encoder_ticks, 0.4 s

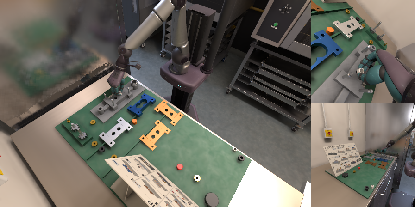R joints 26 13 0 116 47 28 -74, 483 -119 75, 0 0 -100, 99 17 0, 10, tips 15 35 124, 24 61 125, 6 60 125, -10 43 56, -22 42 51. Torso joints 594. Base. Camera 849 449 817, -47 -38 -79, -65 76 2
2349,2191,2052,3369,2588,2371,1208,10,15,35,124,24,61,125,6,60,125,-10,43,56,-22,42,51,594,0,0,2048

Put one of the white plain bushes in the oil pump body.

2357,2202,2060,3375,2610,2359,1180,0,17,44,121,23,57,124,6,56,123,-10,43,56,-21,41,51,595,0,0,2048
